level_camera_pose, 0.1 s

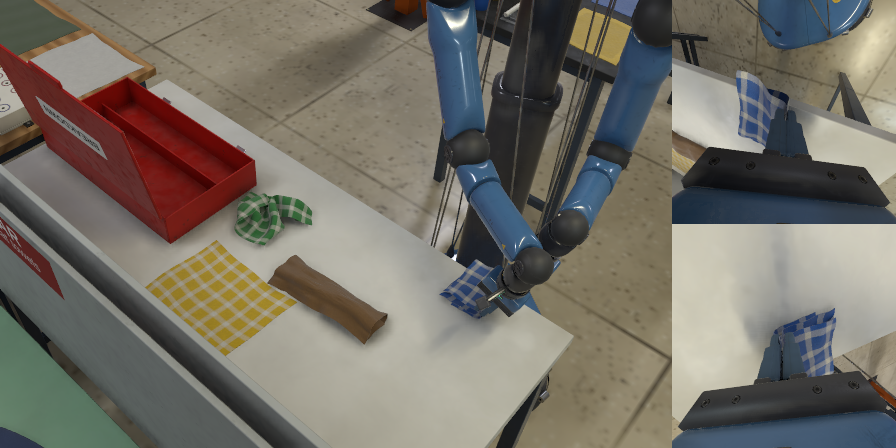R 364 1268 965, -24 94 25, -70 -35 63, 7. L 435 1255 1039, -33 93 15, 70 35 -62, 3. Base. Camera 1305, 2 72 69, 100 -3 0
R591817491476594525430465563007 L609814510467593515570535438003 B500500500

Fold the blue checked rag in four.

R591814491476594525430466563006 L609810509467593515570535437000
